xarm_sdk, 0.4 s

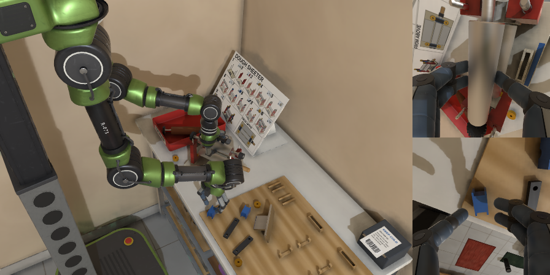R 391 -287 66, 0 0 -100, 42 -91 0, 35, tips 0 -27 145, 12 25 147, -12 25 147. L 539 -98 137, 45 21 -87, -79 -36 -50, 29, tips 0 24 144, 12 -22 146, -12 -22 146. Base. Camera -94 -996 1223, 39 61 -69, 84 -55 0
right.set_servo_cartesian([390.5, -287.2, 66.3, -179.9, -0.1, 25.1])
right.set_gripper_position(237)
right.move_thumb(0.0, -26.8, 145.4)
right.move_index(11.5, 25.4, 147.0)
right.move_middle(-11.5, 25.4, 146.9)
left.set_servo_cartesian([539.1, -97.8, 136.9, -150.2, 0.2, -65.0])
left.set_gripper_position(193)
left.move_thumb(0.0, 23.8, 144.5)
left.move_index(11.5, -22.1, 145.9)
left.move_middle(-11.5, -21.8, 146.1)
base.move(0.0, 0.0, 0.0)

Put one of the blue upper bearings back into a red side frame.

right.set_servo_cartesian([390.2, -287.1, 66.6, -179.9, -0.1, 25.1])
right.set_gripper_position(238)
right.move_thumb(0.0, -26.9, 145.3)
right.move_index(11.5, 25.1, 146.9)
right.move_middle(-11.5, 25.1, 146.8)
left.set_servo_cartesian([538.2, -97.6, 132.3, -150.8, 0.0, -65.1])
left.set_gripper_position(95)
left.move_thumb(0.0, -6.0, 130.7)
left.move_index(11.5, 2.5, 136.0)
left.move_middle(-11.5, 3.3, 136.0)
